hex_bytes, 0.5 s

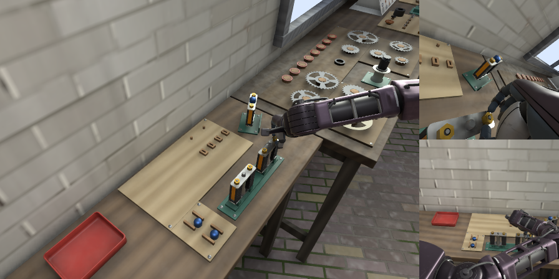R 191 579 585, 0 100 6, -4 -6 100, 11, tips 12 23 91, 15 56 92, 6 37 56, -8 35 48, -18 34 44. Base. Camera 1536, 0 70 71, 100 -1 0

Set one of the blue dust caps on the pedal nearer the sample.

7DA7FC766800800800DD981080C7FF7F47F07F38007FA82F8017FD8367F3802812800800800
